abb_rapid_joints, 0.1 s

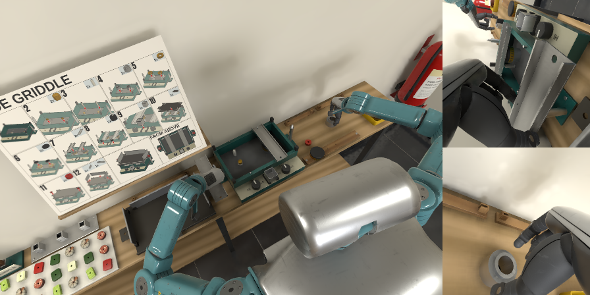R joints 86 79 -83 106 52 -64 66, 526 -472 29, 0 1 -100, 87 -50 -1, 39, tips 15 9 124, 15 84 126, 7 43 74. L joints 53 44 -31 128 68 -77 -42, 492 147 118, 57 0 -82, 0 100 0, 30, tips 15 -15 124, 15 -75 125, 6 -45 63. Torso joints 242. Base. Camera 71 209 912, 54 -16 -83, -45 -88 -12
T_ROB_R: MoveAbsJ [85.5,79.2,-83.3,105.5,51.9,-64.5,66.3], vmax, fine, tool0;
T_ROB_R: g_MoveTo 39.4;
T_ROB_R: Set_thumb [14.8,9.2,124.3];
T_ROB_R: Set_index [15.3,84.3,125.6];
T_ROB_R: Set_middle [6.6,43.0,73.7];
T_ROB_L: MoveAbsJ [53.5,44.5,-30.5,128.0,68.1,-76.6,-41.8], vmax, fine, tool0;
T_ROB_L: g_MoveTo 29.6;
T_ROB_L: Set_thumb [14.5,-15.2,124.3];
T_ROB_L: Set_index [15.0,-74.7,125.0];
T_ROB_L: Set_middle [6.4,-44.9,63.0];
Set_torso [241.8];
Set_base [0.0,0.0,0.0];

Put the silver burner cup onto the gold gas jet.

T_ROB_R: MoveAbsJ [83.1,78.5,-84.3,104.2,49.7,-61.6,68.0], vmax, fine, tool0;
T_ROB_R: Set_thumb [14.7,9.3,124.3];
T_ROB_R: Set_index [15.4,84.3,125.6];
T_ROB_R: Set_middle [6.6,43.1,73.8];
T_ROB_L: g_MoveTo 14.5;
T_ROB_L: Set_thumb [15.2,-31.3,121.7];
T_ROB_L: Set_index [17.2,-59.1,121.9];
T_ROB_L: Set_middle [6.4,-44.4,63.6];
